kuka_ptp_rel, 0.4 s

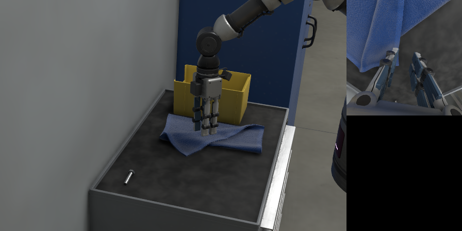R joints -16 49 82 8 50 -34, 557 184 92, -4 10 -99, -70 70 10, 32. Torso joints 209. Camera 254 1658 918, 23 -85 -47, -96 -28 4

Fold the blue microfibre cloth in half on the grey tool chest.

PTP_REL {A1 -3.32, A2 8.11, A3 -8.65, A4 -6.48, A5 -0.08, A6 -3.72}
